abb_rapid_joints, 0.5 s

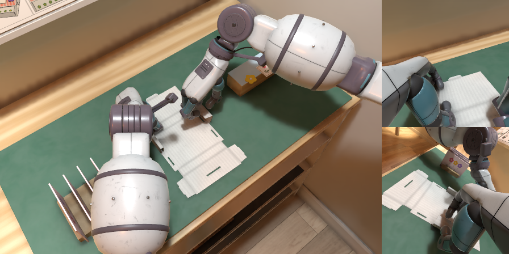R joints 52 29 -37 80 76 -81 -63, 705 -140 843, 0 0 -100, 4 100 0, 10, tips 24 36 133, 26 80 135, 8 54 93. L joints 46 13 -38 80 20 -57 44, 803 -26 809, 3 -34 -94, -100 -2 -3, 20, tips 26 -30 131, 25 -87 134, 9 -54 91. Torso joints 537. Base. Camera 301 190 1579, 44 -31 -84, -61 -79 -2
T_ROB_R: MoveAbsJ [51.8,29.0,-36.6,79.7,75.6,-80.6,-62.6], vmax, fine, tool0;
T_ROB_R: g_MoveTo 10.2;
T_ROB_R: Set_thumb [24.0,36.5,133.5];
T_ROB_R: Set_index [26.0,79.6,135.1];
T_ROB_R: Set_middle [8.5,54.4,93.3];
T_ROB_L: MoveAbsJ [46.3,13.2,-38.0,80.1,19.8,-57.2,43.6], vmax, fine, tool0;
T_ROB_L: g_MoveTo 20.3;
T_ROB_L: Set_thumb [25.7,-29.7,131.2];
T_ROB_L: Set_index [25.2,-86.8,134.4];
T_ROB_L: Set_middle [8.5,-54.1,91.1];
Set_torso [537.0];
Set_base [0.0,0.0,0.0];

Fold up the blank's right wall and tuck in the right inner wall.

T_ROB_R: MoveAbsJ [52.1,28.4,-36.9,79.1,75.3,-80.4,-62.6], vmax, fine, tool0;
T_ROB_R: g_MoveTo 8.4;
T_ROB_R: Set_thumb [23.9,36.7,133.4];
T_ROB_R: Set_index [26.0,78.1,134.7];
T_ROB_R: Set_middle [8.5,54.5,92.3];
T_ROB_L: MoveAbsJ [46.0,13.0,-38.1,79.4,19.4,-56.2,43.5], vmax, fine, tool0;
T_ROB_L: g_MoveTo 22.1;
T_ROB_L: Set_thumb [23.8,-28.4,133.1];
T_ROB_L: Set_index [24.7,-87.3,135.0];
T_ROB_L: Set_middle [8.6,-54.1,91.2];
